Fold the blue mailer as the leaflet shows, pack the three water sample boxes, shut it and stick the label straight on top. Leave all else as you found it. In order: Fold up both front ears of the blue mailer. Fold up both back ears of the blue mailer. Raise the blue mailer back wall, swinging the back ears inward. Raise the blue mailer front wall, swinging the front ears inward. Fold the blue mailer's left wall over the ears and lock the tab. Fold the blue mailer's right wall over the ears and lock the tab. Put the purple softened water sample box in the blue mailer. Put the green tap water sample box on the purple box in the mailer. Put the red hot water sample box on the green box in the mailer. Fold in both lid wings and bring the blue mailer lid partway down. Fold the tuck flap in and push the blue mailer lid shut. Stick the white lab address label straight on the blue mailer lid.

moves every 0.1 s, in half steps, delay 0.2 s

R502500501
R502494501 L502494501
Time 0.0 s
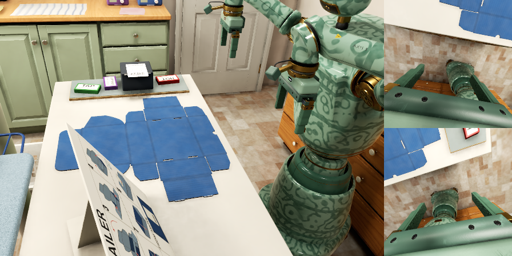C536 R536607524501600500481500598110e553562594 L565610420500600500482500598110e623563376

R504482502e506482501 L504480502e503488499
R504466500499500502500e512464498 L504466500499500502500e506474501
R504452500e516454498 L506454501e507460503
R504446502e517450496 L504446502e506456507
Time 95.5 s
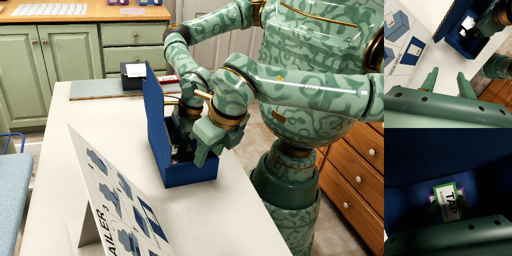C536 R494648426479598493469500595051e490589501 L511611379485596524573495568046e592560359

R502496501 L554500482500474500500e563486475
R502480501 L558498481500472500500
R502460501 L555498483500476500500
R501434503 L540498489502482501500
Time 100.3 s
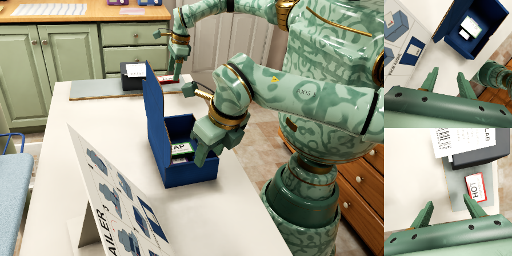C536 R486634527485599495471500596073e541574583 L511611379485596524574494567046e585557336

R468502560501494498500
R479500534
R489498515
hold
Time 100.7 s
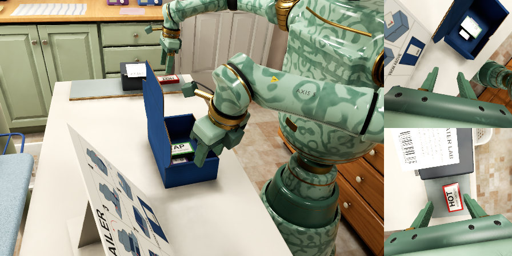C536 R478635542487599495467501594073e545573585 L510611379485596524574495567046e585557336

hold
R502500501
hold
R504504502
R506514502
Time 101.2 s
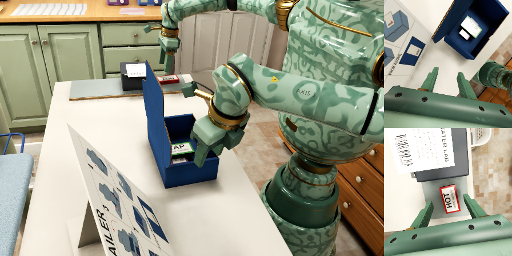C536 R477635543487599495467501594073e545573585 L510611379485596524574495567046e585557336

R509528504
R512544507502498501500
R512550507
R508546506
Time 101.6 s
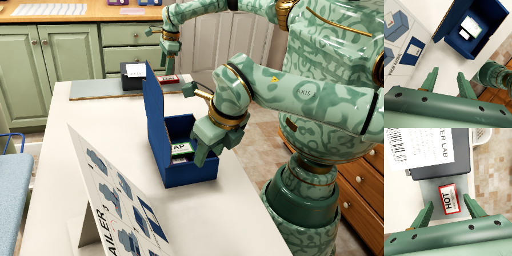C536 R478641544487599495466500594073e546574586 L511611379485596524574495567046e585557336

R504534502
R502522501
R500512500
hold
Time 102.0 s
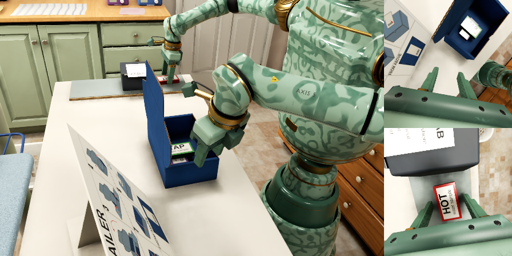C536 R479649545487599495466500594073e546575586 L510611379485596524574494567046e585557336

hold
R503498499500500500497
hold
R500498500500500500497
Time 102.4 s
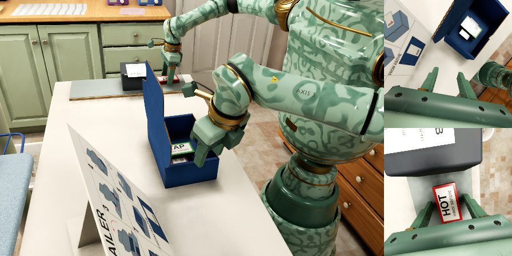C536 R479650545487599495466500594073e546576585 L510611379485596524574495567046e585557336

hold
R500498500500500500497
hold
R502500501500500500497
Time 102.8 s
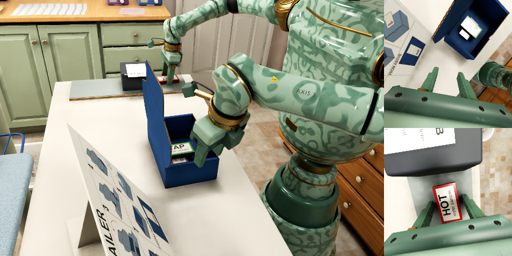C536 R479649545487599495466500594064e546575585 L510611379485596524574495567046e585557336

hold
R500500500500500500497
hold
R500498500500500500497
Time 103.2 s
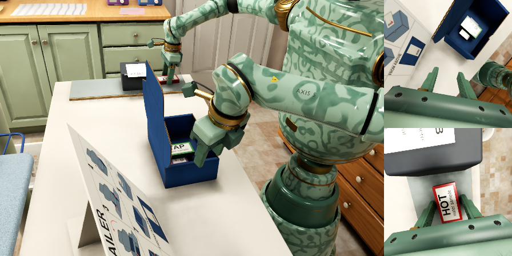C536 R479650545487599495466500594058e546575586 L510611379485596524574495567046e585557336

R502498501
R502498501500500500497
hold
R500500500500500500497
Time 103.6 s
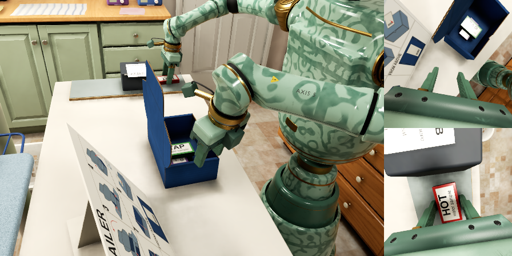C536 R479649545487599495466500594052e546576585 L510611379485596524574495567046e585557336

hold
R501500498500500500497
hold
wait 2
R503484499
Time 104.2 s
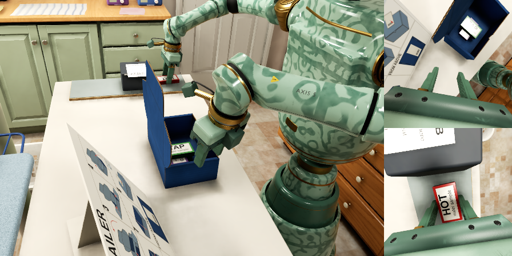C536 R479649545487599495466500594049e546576585 L511611379485596524574495567046e585557336

R506466492
R516454468
R529454443500502500500
R535462424
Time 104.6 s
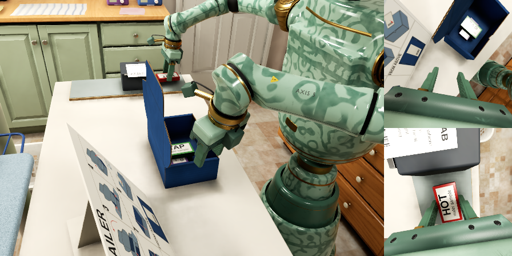C536 R481643542487599495466500594049e546574586 L510611379485596524574495567046e585557336

R534472412
R529476408
R523476405e450504463
R517476405e447506457
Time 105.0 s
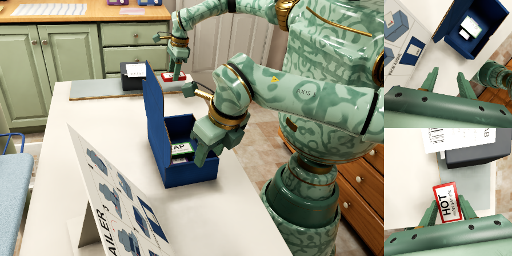C536 R487637526487599496467500594049e543575584 L511611379485596524574495567046e585557336

R513478405500502500500e443510449
R509480404
R505480402498500499500
R503482403
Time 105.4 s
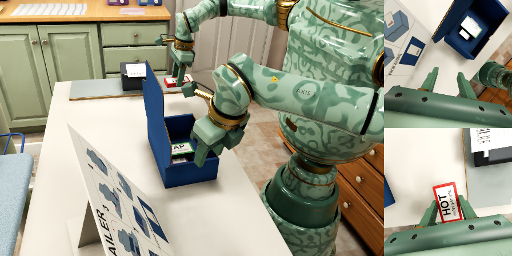C536 R491632506487599497468499595049e532577575 L511611379485596524574495567046e585557336

R503482403
R501484402499502502500
R498488403
R499490402
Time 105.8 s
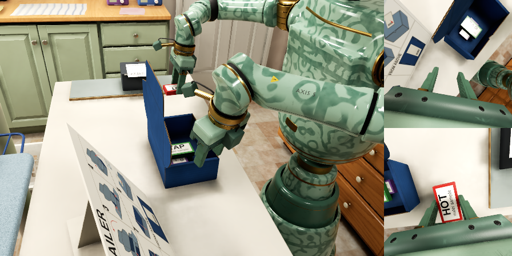C536 R491628482487599496468499595049e517577554 L510611379485596524574495567046e585557336

R501492402
R503494401
R503496401
R505498402
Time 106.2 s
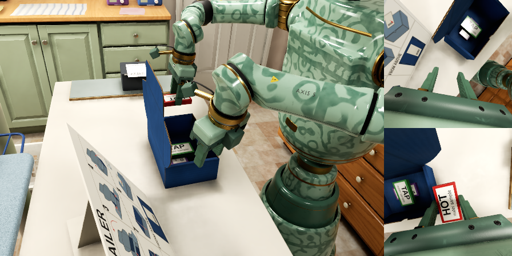C536 R491627463487599496468499595049e511576539 L510611379485596524574495567046e585557336

R507502403
R509506404497502501500
R510514406e509516408
R509534423
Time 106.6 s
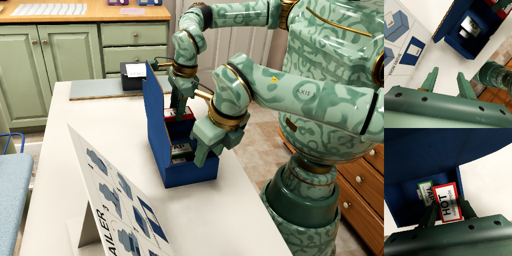C536 R493627441487599497469499595049e508575518 L510611379485596524574495567046e585557336

R507554442
R504562471
R501560494
R499544502
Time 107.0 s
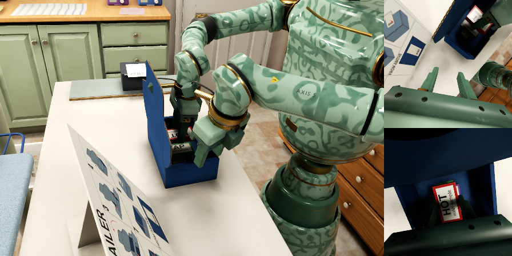C536 R495636425487599496469500595049e510580501 L510611379485596524574495567046e585557336

R501526503
R501510503
hold
hold
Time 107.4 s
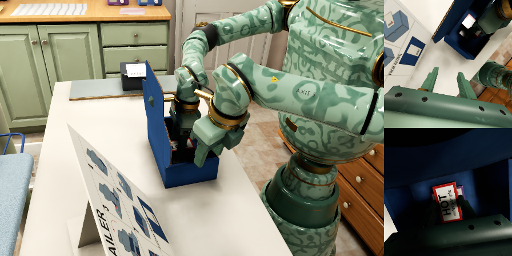C536 R495644425486599496469500595049e512586500 L510611379485596524574495567046e585557336

R502504501501500498523
hold
hold
R499498502
hold
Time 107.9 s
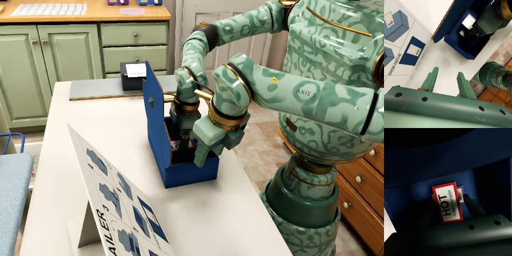C536 R495644425487599496469500595072e512586500 L510611379485596524574494567046e585557336

hold
R502496501
R502480501
R502462505500498500500
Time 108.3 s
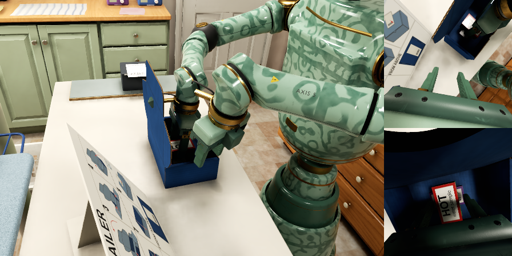C536 R495644426487599496469500595072e512586500 L510611379485596524574494567046e585557336

R503440523500490500500
R503426543498480499500
R505428565499470497500
R507438579499464497495 L499498502
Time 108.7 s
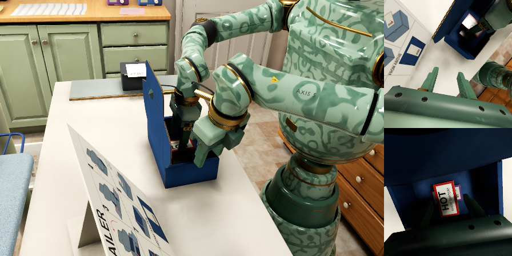C536 R495636427487599495466500594072e510582503 L510611379485596525574494567046e585557336

R500446587497456497500 L492500499501506503500
R490454589496450498490 L480504496504516506505
R475462587493444501500e512514594 L463506490508526508500
R464470583492438503493 L449506487510534511504
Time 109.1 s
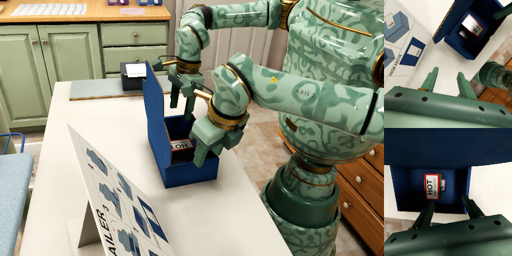C536 R495621446491599489439503579060e508576526 L509611379485595526577495564049e584559336

R456478581492436503500 L445508487512538514500
R454480576489436504488 L446508494511538516497
R451482564489438504500 L450506524519528517500
R444486550491438505481 L458504558528518516493
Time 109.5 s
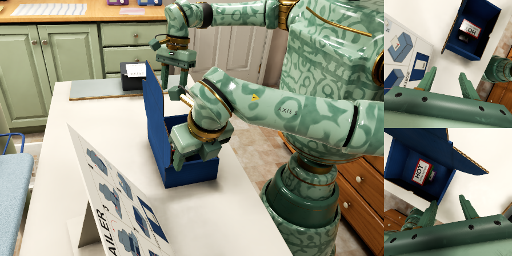C536 R487615463496598479410506543041e512580543 L498613376485592537591498542053e576565341

R430494520491438507500 L465502581530510515500
R421502490492442508487 L474500591528502512492
R426506475494450508500 L479500580521500507500e484518517
R438506471495460507500 L482498566514500504500
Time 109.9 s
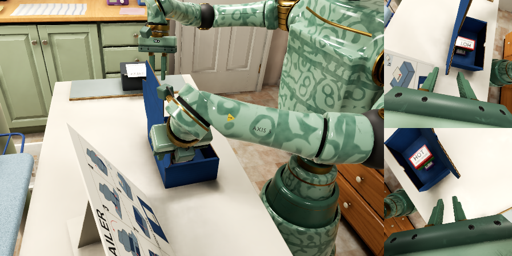C536 R473613471505595470400504497009e512583540 L489614389481581556595501530037e571572345

R457504477498474506500 L488498547
R476502485499484506500 L494498530504500502500
R490500493 L498496514
R497500497499498502503 L501498503502498501497
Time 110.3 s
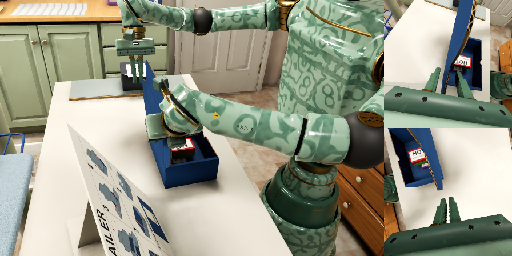C536 R461614466510595469404500471008e509582527 L486614402480575563595501530037e567574349

R501498498500500500503
R501498498500500500496
hold
hold
